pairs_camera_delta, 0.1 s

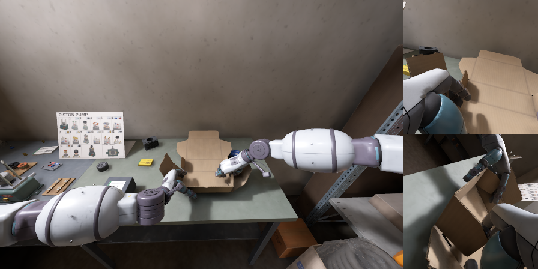R 132 216 725, -3 60 80, -100 6 -8, 8, tips 24 38 133, 26 78 136, 9 54 92. L -66 237 658, 58 43 69, 45 54 -71, 112, tips 21 8 153, 30 -124 155, 6 -124 155. Base. Head 0 33. Camera 621, 0 -84 -54

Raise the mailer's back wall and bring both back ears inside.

R: position x=+2 y=-26 z=-18 rotation rx=-0.5 ry=-3.7 rz=-3.6 grip=-1 thumb thumb_x=+0 thumb_y=+0 thumb_z=+0 index index_x=+0 index_y=+0 index_z=+0 middle middle_x=+0 middle_y=+0 middle_z=+0 | L: position x=+0 y=+0 z=-1 rotation rx=+0.1 ry=-0.1 rz=-0.1 grip=-1 thumb thumb_x=+0 thumb_y=+0 thumb_z=+0 index index_x=+0 index_y=+1 index_z=+0 middle middle_x=+0 middle_y=+0 middle_z=+0 | base forward=+0 left=+0 turn_left=+0.0
